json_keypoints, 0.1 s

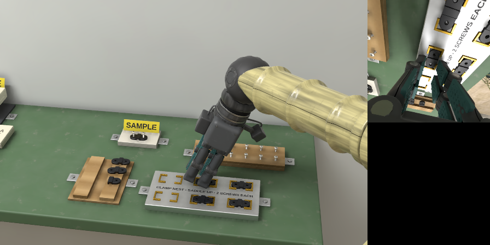R 829 -22 842, -11 36 -93, -96 -27 1, 23. Camera -6 -358 1533, 77 34 -54, 41 -91 0
{"arm": {"points": [841.8, -64.9, 953.7, 849.4, -16.5, 842.1, 808.3, -27.9, 842.5]}}

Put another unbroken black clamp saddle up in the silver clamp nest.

{"arm": {"points": [839.5, -51.0, 971.8, 846.2, -2.4, 860.2, 805.4, -14.5, 860.6]}}
